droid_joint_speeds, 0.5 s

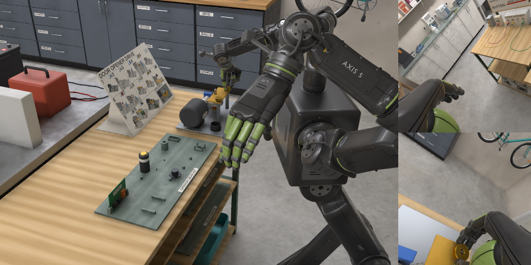R joints 45 114 -69 101 70 -82 122, 184 -687 122, 3 0 -100, -56 -83 -2, 18, tips 14 30 124, 24 63 125, 6 63 125, -10 43 56, -22 42 51. L joints 28 129 19 104 111 -102 54, 269 415 508, 0 1 -100, -77 -64 -1, 96, tips 15 12 123, 21 -106 124, 4 -106 125, -13 -107 122, -28 -104 102. Torso joints 450. Base. Camera 385 1085 939, -3 -86 -51, -100 5 -1

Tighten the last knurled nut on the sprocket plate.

[0.03, 0.18, -0.14, 0.18, -0.14, 0.42, -0.35, 0.70, -0.010, -0.076, 0.027, 0.006, 0.044, 0.012, 0.002, 0.045, 0.016, 0.000, 0.000, 0.000, 0.000, 0.000, 0.000, 0.00, 0.00, 0.00, 0.00, 0.00, 0.00, 0.00, 0.00, 0.000, 0.000, 0.000, 0.000, 0.000, 0.000, 0.000, 0.000, 0.000, 0.000, 0.000, 0.000, 0.000, 0.000, 0.000, 0.000, 0.000, 0.000, 0.000]
